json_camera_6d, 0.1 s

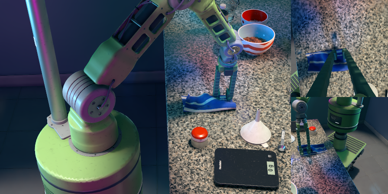R 319 -10 2002, 4 58 82, 100 -3 -3, 26. Camera 2232, -4 -76 -64
{"arm": {"position": [0.319, -0.010, 2.002], "rotation": [-0.011, -0.816, 0.578, 0.999, -0.035, -0.029], "gripper": 0.026}}

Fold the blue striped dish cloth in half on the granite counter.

{"arm": {"position": [0.320, -0.009, 2.003], "rotation": [-0.012, -0.814, 0.581, 0.999, -0.035, -0.028], "gripper": 0.016}}
